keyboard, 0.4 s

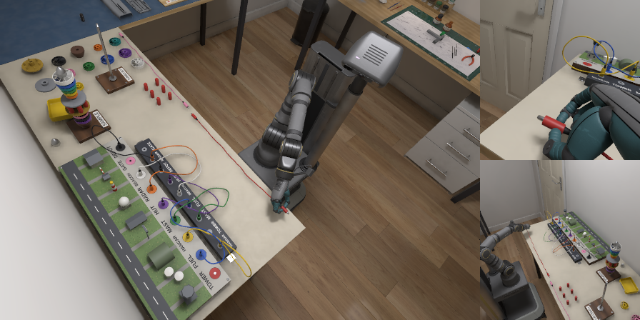R 275 948 410, 34 83 -44, -72 -6 -69, 2, tips 15 28 90, 16 48 91, 6 38 53. Base. Camera 987, 11 84 53, 99 -13 0

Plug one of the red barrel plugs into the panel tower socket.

> a28 r41 s8 i4 q6 j14 x2 middle 0 0 1
